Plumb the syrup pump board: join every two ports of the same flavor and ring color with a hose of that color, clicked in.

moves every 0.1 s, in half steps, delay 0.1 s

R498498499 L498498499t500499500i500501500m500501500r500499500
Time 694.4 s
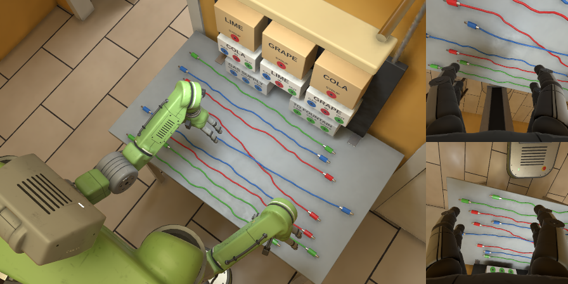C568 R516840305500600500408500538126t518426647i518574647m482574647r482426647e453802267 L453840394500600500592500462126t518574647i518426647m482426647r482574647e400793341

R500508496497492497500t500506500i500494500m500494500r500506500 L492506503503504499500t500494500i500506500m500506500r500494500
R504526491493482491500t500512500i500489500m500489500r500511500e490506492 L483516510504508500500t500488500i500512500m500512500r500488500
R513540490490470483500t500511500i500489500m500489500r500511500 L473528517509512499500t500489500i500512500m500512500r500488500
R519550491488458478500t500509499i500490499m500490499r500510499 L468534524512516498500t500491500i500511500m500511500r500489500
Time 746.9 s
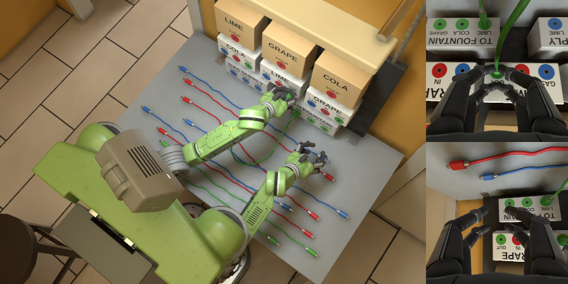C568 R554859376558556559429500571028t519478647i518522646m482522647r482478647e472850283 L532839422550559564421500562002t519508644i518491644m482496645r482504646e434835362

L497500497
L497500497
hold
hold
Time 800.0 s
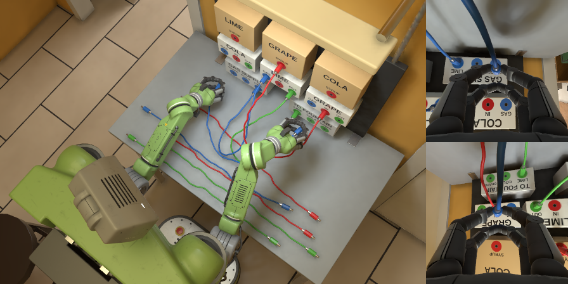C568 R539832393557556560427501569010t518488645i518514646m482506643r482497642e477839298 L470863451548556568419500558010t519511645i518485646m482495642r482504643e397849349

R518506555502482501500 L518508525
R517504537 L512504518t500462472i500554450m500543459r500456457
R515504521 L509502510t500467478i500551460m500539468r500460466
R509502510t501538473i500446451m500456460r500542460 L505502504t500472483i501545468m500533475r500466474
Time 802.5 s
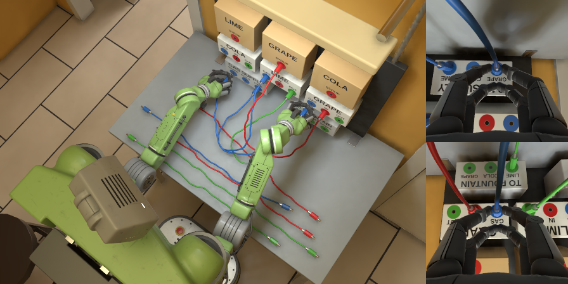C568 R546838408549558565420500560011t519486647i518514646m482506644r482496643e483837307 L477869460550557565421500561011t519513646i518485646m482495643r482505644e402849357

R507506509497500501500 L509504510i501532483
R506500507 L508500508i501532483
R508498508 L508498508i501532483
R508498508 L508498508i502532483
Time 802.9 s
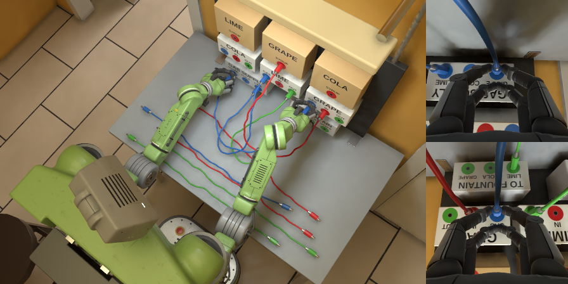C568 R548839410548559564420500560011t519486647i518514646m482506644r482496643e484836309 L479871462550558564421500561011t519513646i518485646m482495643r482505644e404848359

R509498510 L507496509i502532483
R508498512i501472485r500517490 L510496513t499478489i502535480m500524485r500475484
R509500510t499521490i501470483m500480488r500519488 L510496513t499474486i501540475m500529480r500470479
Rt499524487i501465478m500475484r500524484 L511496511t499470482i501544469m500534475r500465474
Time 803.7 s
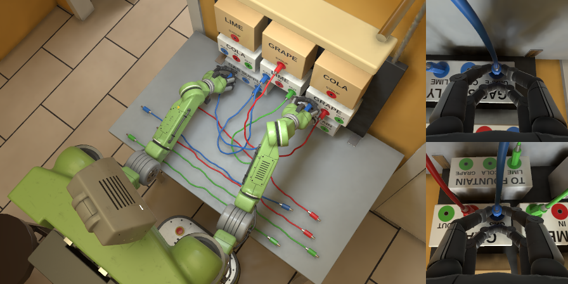C568 R549839412548559564420500560011t518487646i518514646m482506643r482497642e486835311 L480870464550558564421500561010t518512645i518486646m482495643r482504643e405847362

R506500507509502493500 L508498508510500491500i501555449
R506500507516500487500t500539472i500448454m500457462r500541462 L508496508516500487500t500460470i501555448m500545456r500455454
R507498505522500483500i500447453m500457461r500542461 L507494505522500483500
R505498504527500481500t499540471i500446450m500456459r500542459 L505494504526500480500i501556447
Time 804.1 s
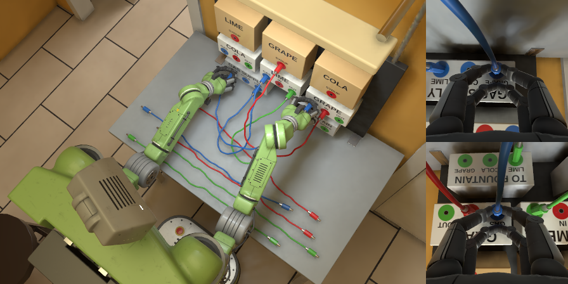C568 R549839412552551568420501560010t519488646i518514646m482506643r482497642e483840307 L480870464553550568421500561010t519511645i518485645m482495642r482504643e403850358

R502498501531500478500m500455458r500543458 L503494503524500480500i501556447
R502498501528500479500 L503492503523500481500i501556447
R504496506t499540470i501445449m500455457r500543457 L505492504522500483500i501556447
R506496507 L507492505519500486500t499461471i501556447
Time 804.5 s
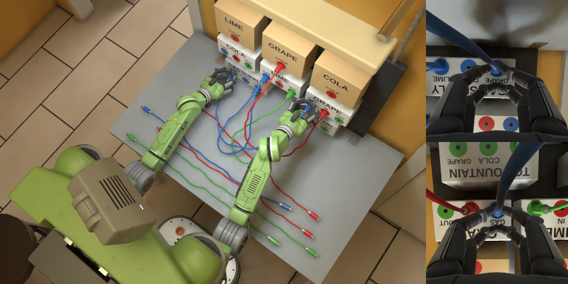C568 R549839412557532576420500560010t518488646i518514645m482506643r482497642e479847301 L479870463558533574421500562010t519511645i518485645m482495642r482504643e400855353

L506496507510500491500
Rt500541469i501445447m500454456r500544456 L510494508
Ri501445447
Ri501445447 Li501556447
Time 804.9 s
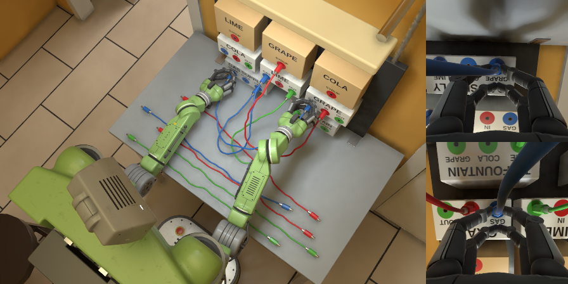C568 R549839412557532576420500560010t519488645i518514645m482506643r482497642e479847301 L479870463559527576421500561010t519511645i518485645m482495642r482504643e399856353

Ri501445447 Li501556447
Li501556447
R511496511503498499500 L508494508504502495500i501556447
R516498518503494499500 L504498506507506494500i501556447
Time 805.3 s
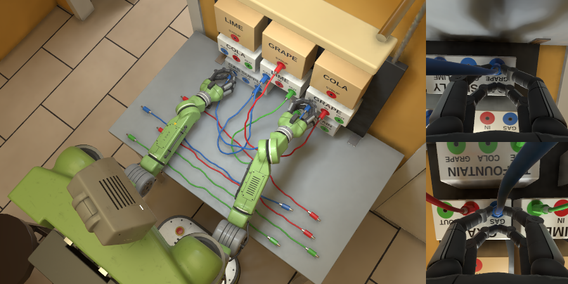C568 R549839412557532576420501560010t519488645i518514645m482506643r482497642e480847301 L479870463560526576421500562010t519511645i518485645m482495642r482504643e399856353

R521498522503492499500t499541467i500445449r500544455 L505496509509506495500i501556447
R522496524503494499500 L512492518506504496500i501556447
R522496524505496498500t499540469i500444450 L520490526503504497500i501556447
L524490532t500460469i500556449
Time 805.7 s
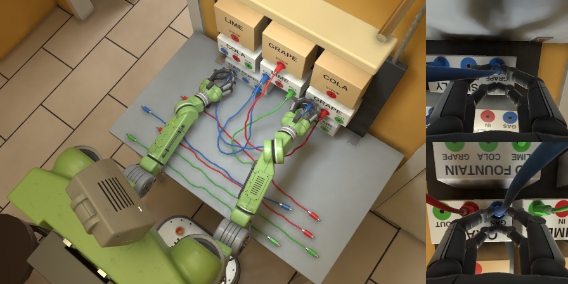C568 R550839413553532578417501556010t519490643i518516644m482506643r482497642e482846302 L479870464563524574424500565010t519510644i518485645m482495642r482504643e399857354

R515496521 L526492532503502497500
R509496515503502497500
R506496511 L516490518t498462472i500557450
R506496511504502500500 L511492509504498495500
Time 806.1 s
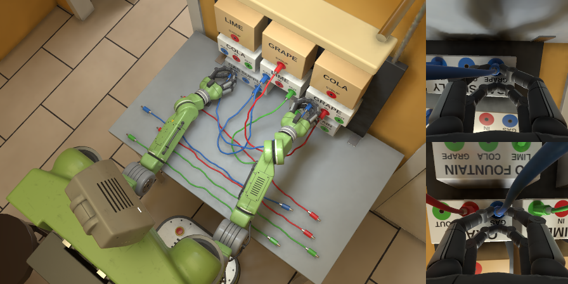C568 R550839413553532578417501556010t519490643i518516645m482506643r482497642e481846302 L480870465563525573424500565010t520509643i518483645m482495642r482504643e400856355

L510492506
hold
hold
R500496506503504497500 L506496500503496497500
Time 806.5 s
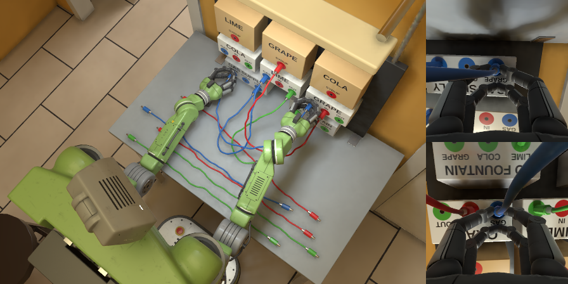C568 R550839413554532578418500557010t519490643i518516645m482506643r482497642e481846302 L480870465563524574424500565010t519509643i518483645m482495642r482504643e399857354

R494496500503506497500 L503498493503492497500
R493496497503506499500 L500500489
R492496494 Lt500461471
L499498491
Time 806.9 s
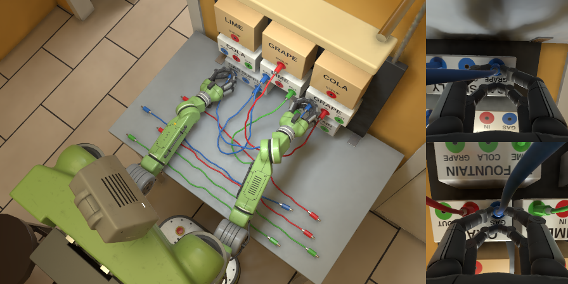C568 R550839412557531576420500559010t518490644i518516645m482506643r482497642e480847301 L480871464560522576422500562010t518510644i518484645m482495642r482504643e399857352

R493494495503500499500
L499498493
hold
Rt500532479i500452466m500462469r500537469 Lt500469479i500548466m500538469r500462468
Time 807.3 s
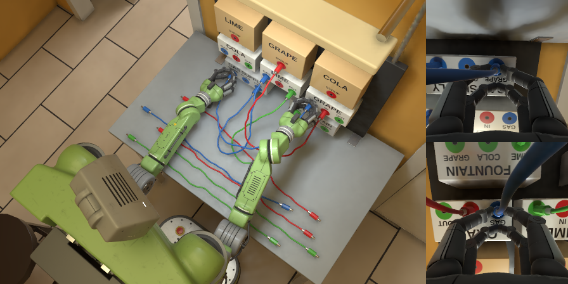C568 R550839412557531576420500560010t518490644i518516645m482506643r482497642e479847300 L480871464560522577422500562010t518510644i518484645m482495642r482504643e398857352

R496496498t500512494i500481492m500484492r500515492 L500498496t500488494i500520492m500515492r500484491
R500496500t500499500i500500501m500500501r500500501 L503496497t500501500i500500501m500500501r500500501
R500496500t500499500i500501500m500501500r500499500 L503496499t500501500i500499500m500499500r500501500
R499494497t500499499i500501499m500501499r500499499 L501494498t500501500i500498500m500499500r500501500
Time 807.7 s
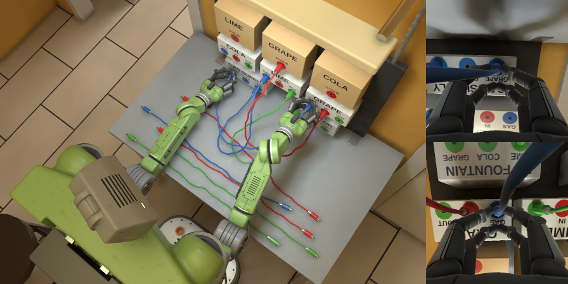C568 R549839412557530577420500559014t519487645i518517646m482508644r482496644e479847301 L480871464561522576422500562014t519513645i518483646m482494644r482506644e398857352

R489480485t500499499i500501499m500501499r500499499 L489480485t500501499i500498499m500499499r500501499
R474466468500502500500t500495500i500505500m500506500r500494500 L476464464499498502500t500505500i500495499m500493500r500507500
R460462446497514503500t500493502i500506501m500509502r500487503 L459460442494484504500t500507501i500495500m500489502r500512501
R450466432493528506500i500504501m500510502r500487503 L446460432491470507500t500506502i500497501m500489503r500512503
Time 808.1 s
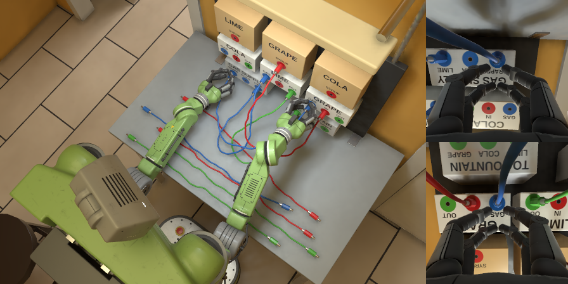C568 R545834406559532574422500562023t519482645i518521646m482513644r482489644e476847297 L476865458557525578419500559024t519518645i518478645m482487644r482512644e395856346

R457482421489544511500i500500501m500508502r500490503 L432464439486456507500i500500501m500492502r500509502
R469504418488554512500t500498501r500494502 L425472451484444508500t500502501m500495501
R482524419489558515500i500499500m500503501 L418482464482440506500
R491536418491558516500r500498500 L412488472481440505500
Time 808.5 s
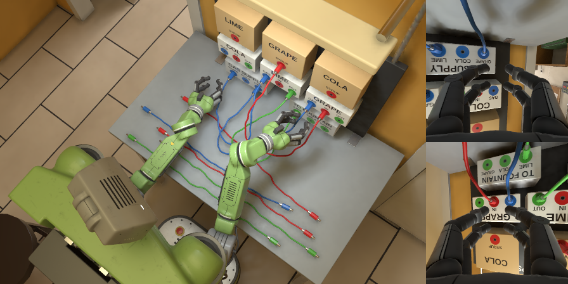C568 R538834389577542547448500585027t519478646i518522647m482521646r482479647e471845295 L459860447525536590404500527028t519522646i518478646m482479646r482521646e390854338

R496544420493558517500 L406494476480440502500r500501500
R500550422493560517500 L404496480480438502500
R502556423495560517500 L403502483480438500500
R499556424497560518500 L402506490479440498500
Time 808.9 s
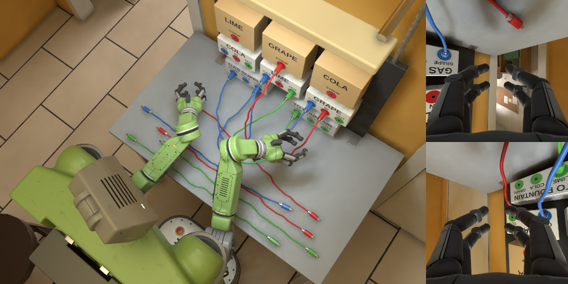C568 R539845372584553511487499599027t519478647i518522646m482522646r482478647e470844296 L438859442487549586401501484028t519522646i518478646m482479646r482522646e392851339

R492556421499558519500 L402508492478440495500
R486550418500558520500 L401510493479440493500
R480548412503554519500 L401510493482440490500
R474546411505550519500 L403510494482444490500
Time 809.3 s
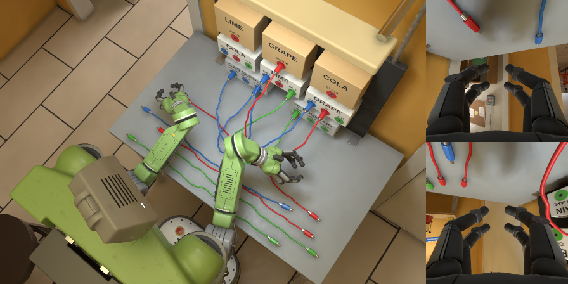C568 R536856354574564480527499596027t519478647i518522646m482522646r482478647e471843296 L417862441457562566416501445028t519522646i518478646m482479646r482522646e395848344

R474542422504546517500 L412510494485450489500
R480532440504542512500 L421512493489456491500
R484528454503536508500 L431514495492464492500e497496518
R488526462502528505500 L441514495494476493500e495504511
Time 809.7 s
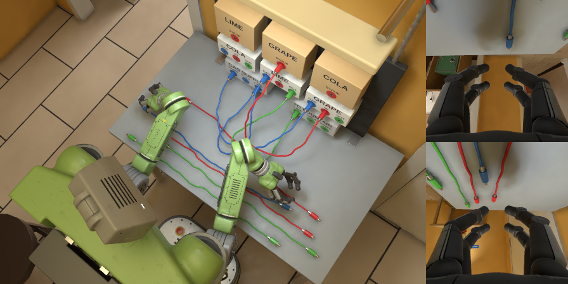C568 R531864340560571462554500584027t519478647i518522646m482522646r482478647e471839293 L400865439444570544438500422028t519522646i518478646m482479646r482522646e396846349

R490524472501516503500 L458514496495488496500
R493522480 L474514496
R496514488 L486508496500498500500
hold
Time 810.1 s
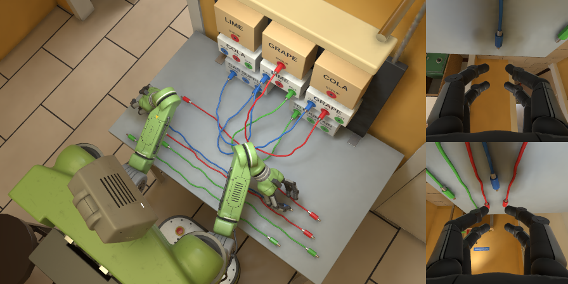C568 R529868336556572459560500580027t519478647i518522646m482522646r482478647e471838290 L393868438444572540442500418028t519522646i518478646m482479646r482522646e394847349

L498500499
hold
hold
hold
R497510497497496497500t500501500r500501500 L500514496503502503500
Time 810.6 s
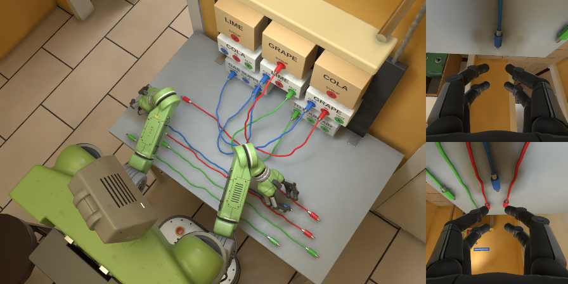C568 R529868336556572459560500580027t519478647i518522646m482522646r482478647e471839290 L393868438443572539443500418028t519522646i518478646m482479646r482522646e394847349

R495522496494490493500t500510497i500487496m500487496r500514496 L502530494504504506500t500490497i500514496m500513496r500486496
R495534496492488488500t500502500i500498500m500498500r500502500 L504542495506504507500t500498500i500502500m500501500r500499500
R493542497490488483500t500508497i500489496m500488496r500512496 L504546495508504508500t500492498i500511497m500510497r500489497
R493544497490488483500t500497502i500504502m500504502r500495502 L502546494507506509500t500503502i500496502m500496502r500504502
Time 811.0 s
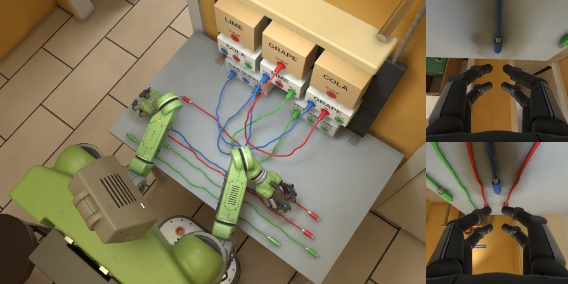C568 R529872335561568459555500583015t519484645i518515645m482515645r482486645e469842288 L393874438442569542441500419015t519516645i518485645m482485644r482515645e393850346

R494540498491488485500t500497501 L502540496506506507500
R497536497494490489500 L502532496i500494502
R497534497497494492500 L499526497501500503500
R496528498r500499500 L499520497
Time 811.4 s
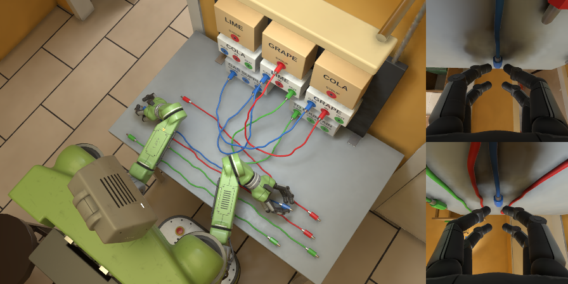C568 R528882335572557461548500588021t519481646i518518646m482518646r482481647e467848284 L394883437440565547439500421021t519519647i518482647m482482646r482518646e392853343

R498518499 L501512498
R501510498500500500500
hold
R499502497
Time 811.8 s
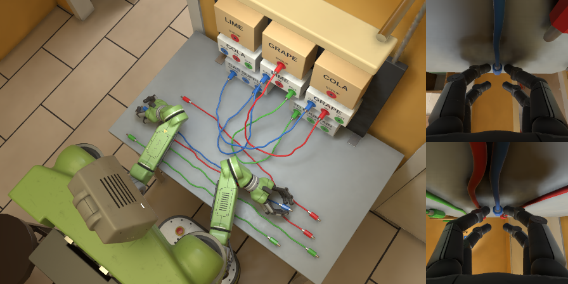C568 R528885335573556461547500588022t518481646i518519646m482519647r482481647e467849284 L394885437439564547439500421022t518519647i518481647m482481646r482519646e392853343

Rt500502500i500498500m500497500r500503500 Lt500496499i500502500m500502500r500498500
Rt500504500i500496500m500495500r500505500 Lt500494499i500505500m500504500r500495500
Lt500494500
Rt500504500i500495500m500495500r500505500 Lt500496500i500505500m500504500r500495500
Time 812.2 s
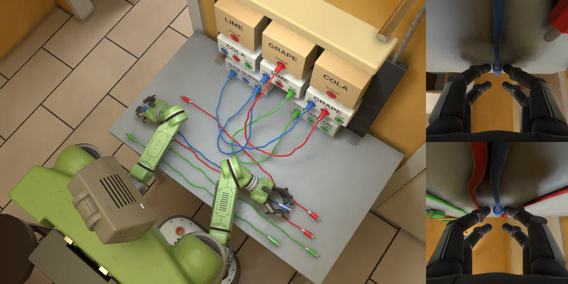C568 R528885335573556461547500588020t518483646i518518647m482517647r482483647e467849284 L394885437439564547439500421018t518516646i518482647m482483646r482517646e392853343

Rt500504500i500495500r500504500 Lt500499500i500502499m500501500r500499500
R499502497t500501500i500498500 Lt500483491i500526487m500523488r500476488
Rt500516492i500475488m500477488r500523488 Lt500469480i500545469m500541471r500459470
Rt500530482i500456471m500459471r500540471 L498502499t500464475i500550462m500543465r500457464
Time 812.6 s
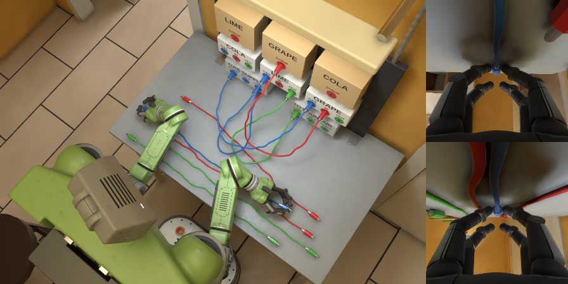C568 R528885335573556461547500588015t518486647i518517647m482511646r482489646e467849284 L394885437439564547439500421012t518513646i518485646m482494642r482505643e392853343

Rt500534477i500452463m500459466r500540466 Lt500466477i500548464m500537471r500463470
Rt500531480i500455467m500464471r500536471 Lt500465476i500550461m500539469r500462468
Ri500455468m500464472r500536473
Rt500531480i500454466m500463471r500537471
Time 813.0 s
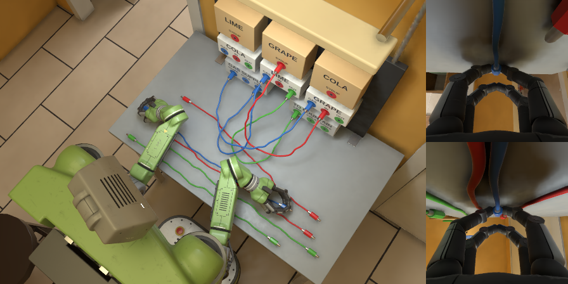C568 R528885335573556461547500588011t518488645i518515646m482504643r482495643e467849284 L394885438439564547439500421011t518511645i518485645m482495642r482504642e392853343

Rt500532479i500453465m500462469r500538470
R499496497 L499498497i500549462m500538469
R496474500 L500482496
R491446505500498500500t500530482i500455469m500465473r500535474 L503462493t500468479i500547466m500535473r500464472
R490418513500492500500t500525487i500462477m500471481r500529481 L509440493t500473484i500541474m500529480r500470480
R492400520500482500500t500519491i500469484m500478488r500522488 L515426495501498498500t500478489i500534482m500522487r500477487
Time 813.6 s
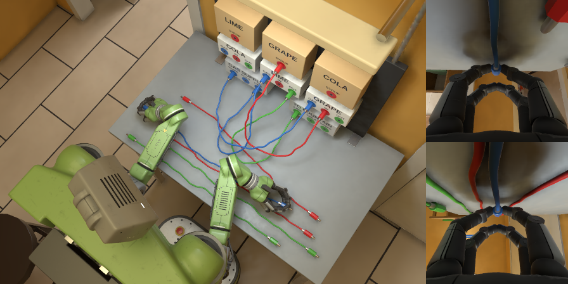C568 R527878336574556462546500589011t518488645i518515646m482504643r482495643e467847284 L395880437439564547439500421011t518512645i518485645m482495642r482504642e392852343

R497388529500468500500t500516493i500473487m500482491r500518491 L520414498500496500500t500484493i500526488m500515493r500485492
R499382534500458500500t500520490i500469484m500477487r500523487 L525406502500496500500r500484492
R496382542500452500500t500519491i500471485m500478488r500521488 L530402506500502500500m500515493
R488386549500448500500t500518492i500473487m500481489r500519489 L533404509500512500500t500481490i500528486m500518490r500482489
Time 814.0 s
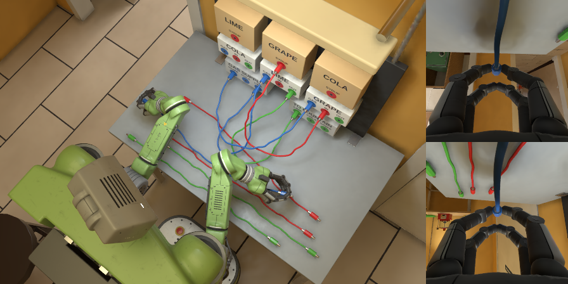C568 R526854344580556482522500597011t518487646i518515646m482505644r482495643e467843283 L399862437439564546440500420012t518513646i518485646m482495643r482505643e397846349

R474394556499448497500t500525487i500464479m500472482r500528482 L536408513500524500500t500479489i500530484m500520488r500479487
R460402564501448498500m500472481r500528481e497492523 L539412516500536500500i500531484m500521488e510486508
R445418570500448500500t500525486i500463478m500471480r500529481 L547422522500544500500t500479489
R432430574500448500500t500529483i500458473m500467476r500533476 L554434527500546500500
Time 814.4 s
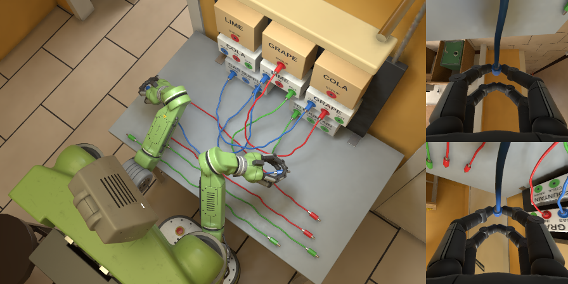C568 R520832357582556513484500599011t518488646i518515646m482505643r482495643e466840287 L408843441449564557425500434012t518513646i518485646m482495643r482505643e400842353

R428440580501448498500t500532479i500454467m500463470r500537470 L562452534500548500500
R426450584500448500500t500536475i500451460m500459464r500541464 L568468539500548500500
R426460588500448500500t500538472i500448455m500456459r500544459 L568480539502548501500t500474485i500537478m500526482r500473482
R431468593500448500500t500540469i500446450m500455454r500545455 L563486537503548499500t500470482i500542473m500531478r500468477
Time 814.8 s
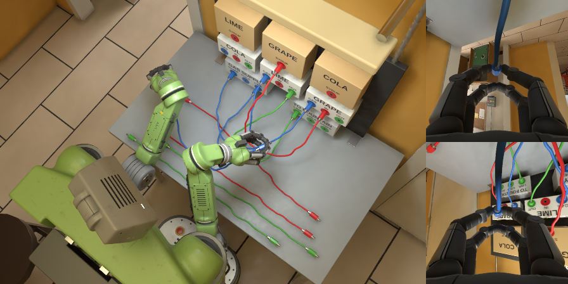C568 R504820376571556542449500586010t518488645i518515646m482504643r482495643e464836294 L422834449472565571407499463012t518512646i518485646m482495643r482505643e403840356

R437482599502452501500r500546454 L557490530501548498500t500466478i500546467m500536472r500464471
R444498604502460501500i500445449m500454453 L551492523500548500500t500463474i500550460m500539466r500460465
R452528604500470500500 L550492516500548500500t500460469i500553453m500543460r500457459
R460556600500478500500 L547494511501548498500t500459467i500554450m500544457r500456456
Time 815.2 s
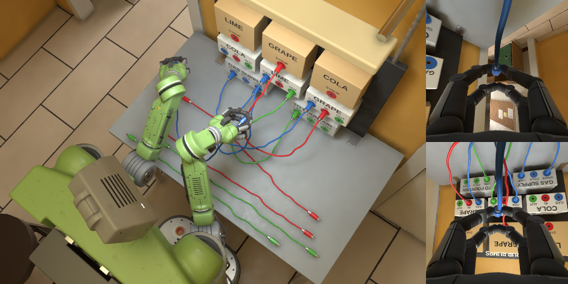C568 R491817398555556562425501566010t518489645i518515646m482504643r482496643e463834303 L435831456497564576400499497011t518512645i518485645m482495642r482504642e403840359

R470580594502488501500 L546494504501548498500t500460468
R477590586502494501500 L545496497500548500500i500555450
R482598579 L548500494500548500500t501464474i500552458m500540465r500459464
R487602577 L551502493501546498500t501469480i500547467m500535473r500464472
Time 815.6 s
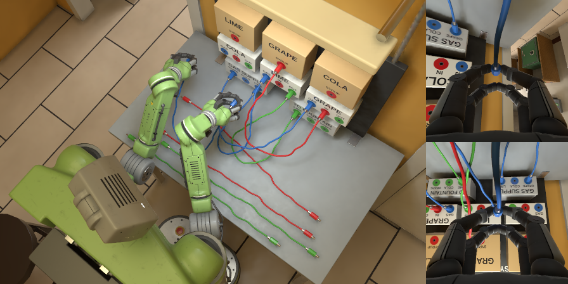C568 R485831416550556566420501560010t518489645i518515646m482504643r482496643e461836309 L444831457521564574404499528010t518511645i518485645m482496642r482504642e402840360

R493602575 L554504494501540498500t500471482i500545470m500533476r500466475
R496596572 L557506498498534499500t500467478i500549463m500537470r500462469
R503584566 L556508506498524499500t500470481i500545469m500533475r500466474
R508572560 L550506514500514500500t500466477i500549462m500537469r500462468
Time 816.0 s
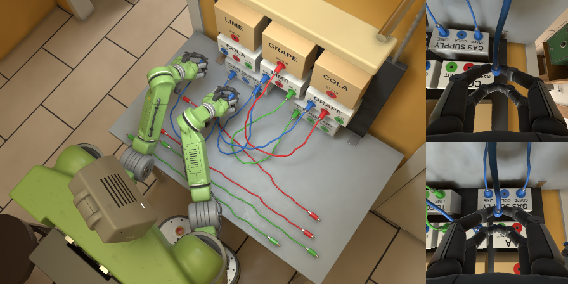C568 R482853434550556566420501560010t518489645i518515646m482504643r482496643e460838320 L458832456543564563417500556011t519511645i518485646m482496642r482505643e403839364

R513554551 L542506518i500549463m500537470
R517540542 L532504518t500472483i500543472m500531478r500468477
R518526529 L520504515t500477488i500536480m500524485r500475484
R516518520 L512500512t500481491i500532484m500520489r500479488
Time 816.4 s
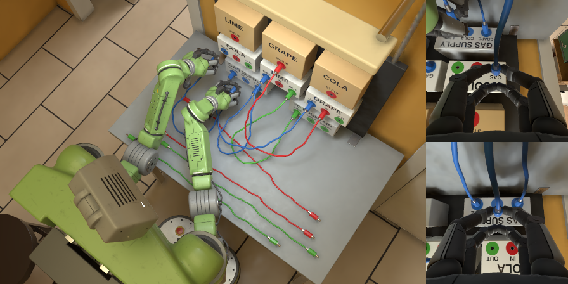C568 R485863446550556566420501560010t518489645i518515646m482504643r482496643e461837328 L466834461546565561420500560011t519511645i518485646m482495642r482505643e406838368

R510508508t500537472i500446452m500456457r500544457 L507500505t500480490m500520488
R506502502t500533478i500450461m500460466r500540466
Rt500528483i500456470m500466474r500534474
Rt500523488i500463478m500472482r500528482
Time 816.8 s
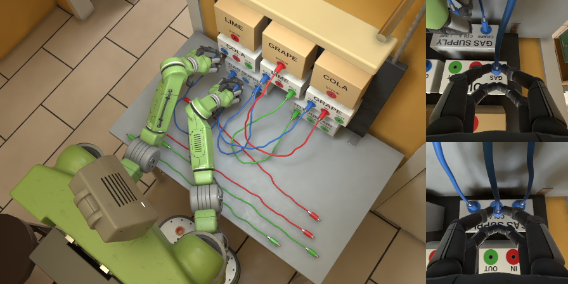C568 R486865448550556566420500560010t518489645i518515646m482504643r482496643e461836329 L468834462546565561420500560011t519512646i518485646m482495643r482505643e407837369

R500500496t500519491i500468483m500477486r500522487
hold
hold
hold
